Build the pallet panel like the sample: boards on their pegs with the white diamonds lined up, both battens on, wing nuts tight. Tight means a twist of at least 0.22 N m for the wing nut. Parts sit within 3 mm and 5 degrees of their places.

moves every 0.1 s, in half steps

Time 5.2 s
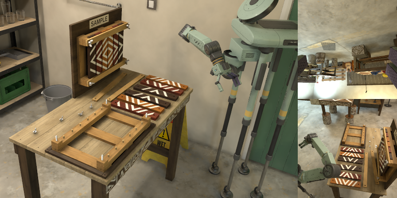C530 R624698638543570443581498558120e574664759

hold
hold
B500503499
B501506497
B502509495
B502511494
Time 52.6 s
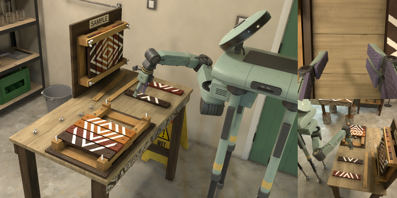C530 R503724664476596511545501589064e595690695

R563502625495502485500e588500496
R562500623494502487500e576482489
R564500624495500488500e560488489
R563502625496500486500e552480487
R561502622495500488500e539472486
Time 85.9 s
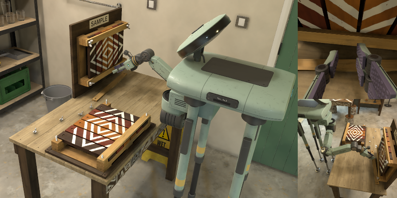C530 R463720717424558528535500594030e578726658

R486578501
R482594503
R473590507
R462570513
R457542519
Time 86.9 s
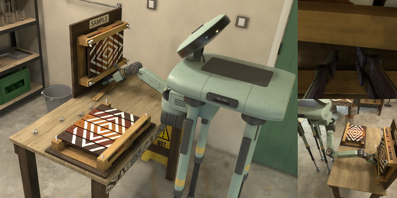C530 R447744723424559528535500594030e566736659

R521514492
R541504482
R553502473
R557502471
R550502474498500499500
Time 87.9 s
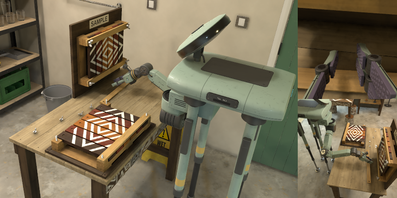C530 R463740715424559528535500594030e580739652

R500484500
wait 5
R502500501
hold
hold
hold
R502502501509488484516
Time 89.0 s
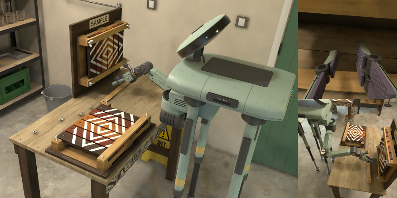C530 R464739715424559528535500594030e580738653

R505504503519476467500
R507504504528460452500
R509506505533446440500
R511504504531436435500
R513504505526432436500
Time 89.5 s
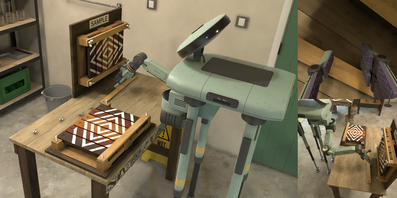C530 R466740716447583519488470595046e572717661

R513504505519428439500
R513502505514424441500
R511502504505422445500
R510502506500424449500
R509502505496438460500
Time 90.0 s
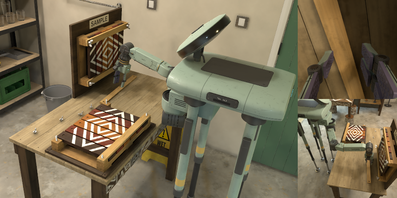C530 R469741718487599504420487558046e550699665

R508504502496456472500
R504518500497476485500
R500532500
R499536502
R501532503
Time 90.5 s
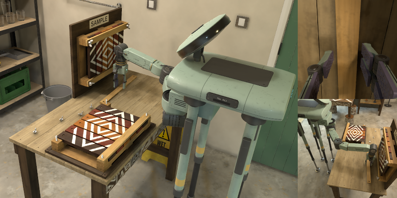C530 R470746718500600500408500540046e542699665

R500518500
hold
hold
R500500500
R500500500500500500475
hold
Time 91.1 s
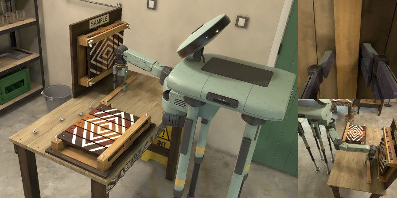C530 R470749718500600500408500540046e542700665

hold
hold
hold
hold
hold
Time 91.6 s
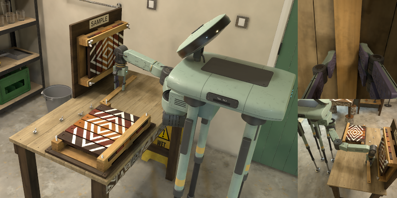C530 R470749718500600500408500540035e542700665

hold
R500496500
R500474500
R500444500
R501408498
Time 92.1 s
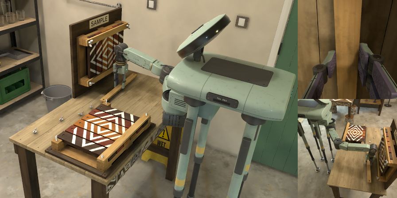C530 R470743718500600500408500540035e542697665

R499386495
R490390466e492436486
R479414434500502500500e507446488
R472452405e521460492
R465482382e527462490
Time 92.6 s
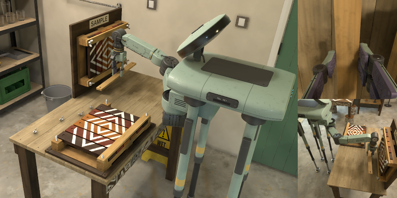C530 R466719705500600501409499541035e542682662

R463500374498502499500e521474492
R462500371
R463500374497502501500
R462502368
R462502371497502501500
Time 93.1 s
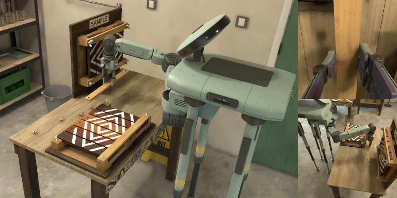C530 R456719671500600501409500542035e543677661

R461502370
R461502370497502501500
R462500368e448498493
R462500368
R461502373498502499500
